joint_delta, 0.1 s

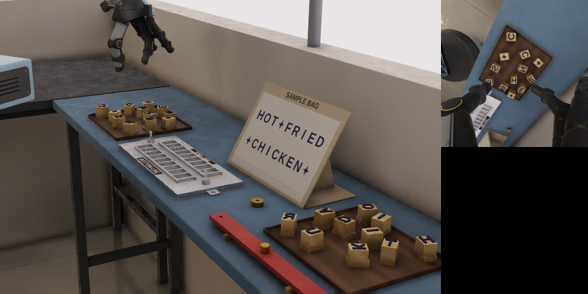R joints -4 34 1 107 -1 39 8, 701 45 183, 1 0 -100, 100 -5 1, 81, tips 0 -60 176, 30 124 158, 0 44 178, -30 124 158. Torso joints 556. Camera -701 -1039 535, 82 47 -33, 50 -87 0

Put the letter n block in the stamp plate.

R446525450484538487662482t500509500i500501499m500488500r500501499
